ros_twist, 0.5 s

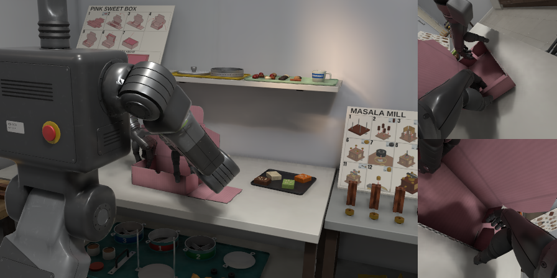R 441 -98 53, -19 -32 -93, 97 -17 -14, 85, tips 14 -8 124, 24 93 125, 1 92 125, -13 86 122, -27 88 109. L 481 101 46, 1 3 -100, 6 100 3, 0, tips 16 -42 123, 16 -62 124, 6 -46 63, -10 -43 56, -22 -41 51. Base. Camera -726 -688 536, 88 39 -26, 41 -91 2

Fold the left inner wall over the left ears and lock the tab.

right_twist: {linear: {x: -0.002, y: 0.000, z: 0.001}, angular: {x: 0.00, y: 0.00, z: 0.00}}
right_gripper: {position: 0.083}
right_thumb: {thumb_x: 0.000, thumb_y: 0.000, thumb_z: 0.000}
right_index: {index_x: 0.000, index_y: 0.000, index_z: 0.000}
right_middle: {middle_x: 0.000, middle_y: 0.000, middle_z: 0.000}
right_ring: {ring_x: 0.000, ring_y: 0.000, ring_z: 0.000}
right_little: {little_x: 0.000, little_y: 0.000, little_z: 0.000}
left_twist: {linear: {x: -0.002, y: -0.001, z: -0.028}, angular: {x: -0.08, y: 0.01, z: 0.00}}
left_gripper: {position: 0.000}
left_thumb: {thumb_x: 0.000, thumb_y: 0.003, thumb_z: 0.002}
left_index: {index_x: -0.001, index_y: -0.002, index_z: 0.000}
left_middle: {middle_x: 0.000, middle_y: 0.000, middle_z: 0.000}
left_ring: {ring_x: 0.000, ring_y: 0.000, ring_z: 0.000}
left_little: {little_x: 0.000, little_y: 0.000, little_z: 0.000}
cmd_vel: {linear: {x: 0.000, y: 0.000}, angular: {z: 0.000}}
